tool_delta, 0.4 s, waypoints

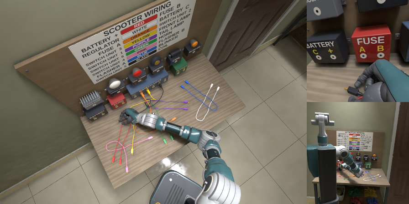R -198 1113 283, -67 69 -28, -39 0 92, 11, tips 16 27 124, 15 63 125, 6 43 74, -10 41 66, -21 39 60. Base. Camera 1127, 0 94 34, 100 0 0

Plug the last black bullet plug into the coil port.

R498500501500500500491t499506500i501492500m500500500r500500499l500500500 B500500500
